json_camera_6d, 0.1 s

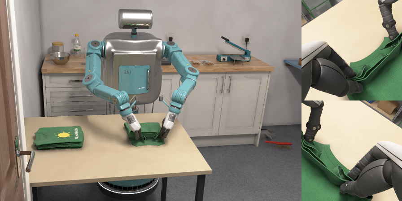R -65 184 1822, 17 71 69, 41 58 -70, 0, tips 14 35 126, 17 50 125, 4 48 126. L 53 181 1850, -39 72 57, 6 -60 80, 0, tips 13 -36 126, 17 -51 126, 4 -52 126. Base. Camera 856, 5 -94 -35
{"right": {"position": [-0.065, 0.184, 1.822], "rotation": [0.896, -0.399, 0.195, 0.412, 0.582, -0.702], "gripper": 0.000, "thumb": [0.014, 0.035, 0.126], "index": [0.017, 0.050, 0.125], "middle": [0.004, 0.048, 0.126]}, "left": {"position": [0.053, 0.181, 1.850], "rotation": [-0.918, -0.350, -0.188, 0.062, -0.595, 0.801], "gripper": 0.000, "thumb": [0.013, -0.036, 0.126], "index": [0.017, -0.051, 0.126], "middle": [0.004, -0.052, 0.126]}, "base": [0.000, 0.000, 0.000]}

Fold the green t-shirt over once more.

{"right": {"position": [-0.064, 0.186, 1.821], "rotation": [0.890, -0.407, 0.204, 0.418, 0.551, -0.722], "gripper": 0.000, "thumb": [0.017, 0.056, 0.118], "index": [0.020, 0.038, 0.121], "middle": [0.004, 0.044, 0.123]}, "left": {"position": [0.053, 0.183, 1.848], "rotation": [-0.918, -0.354, -0.176, 0.060, -0.565, 0.823], "gripper": 0.000, "thumb": [0.017, -0.057, 0.118], "index": [0.020, -0.038, 0.120], "middle": [0.005, -0.046, 0.123]}, "base": [0.000, 0.000, 0.000]}
